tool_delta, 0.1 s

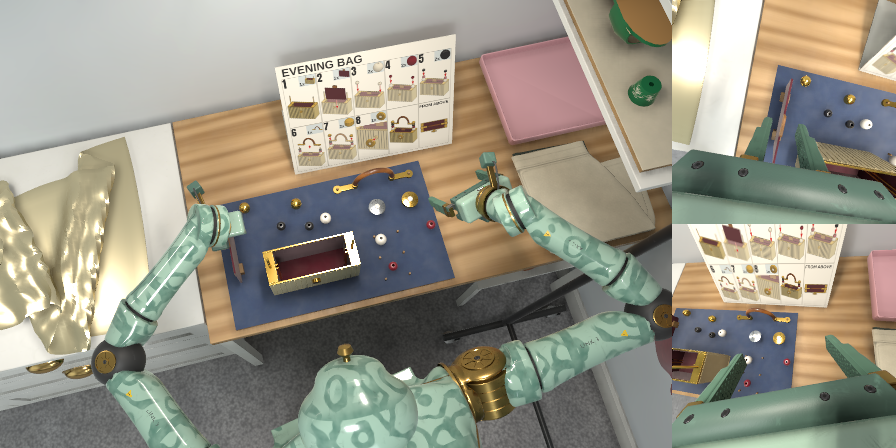R 259 1138 456, -31 79 53, 86 0 51, 110. L -246 1210 387, -6 96 27, 97 0 23, 34. Base. Camera 1386, 0 95 31, 100 0 0

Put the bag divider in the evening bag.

R500500500 L497501508500500500500 B500500500
